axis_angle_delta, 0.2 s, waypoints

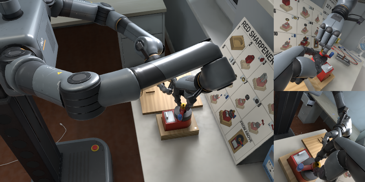R 569 -268 996, 0 -1 -100, -45 89 -1, 3, tips 15 32 123, 25 60 124, 6 44 69, -13 40 61. L 504 -199 968, -36 -80 -47, -91 41 0, 0, tips 35 -77 94, 29 -110 121, 6 -40 65, -13 -37 60. Base. Camera 390 -865 1690, 3 70 -71, 99 -12 -7

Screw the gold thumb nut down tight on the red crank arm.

right position: 0.0 -0.1 0.1; rotation: 0.01 -0.01 -1.00 27.9; gripper: 0.0; thumb: 0.4 1.6 -0.5; index: -0.1 -1.4 -0.5; middle: 0.0 0.0 -0.3; ring: 0.0 0.1 -0.3
left position: 0.0 0.0 0.0; thumb: 0.0 0.0 0.0; index: 0.0 0.0 0.1; middle: 0.0 0.0 0.0; ring: 0.0 0.0 0.0
base: 0.0 0.0 0.0
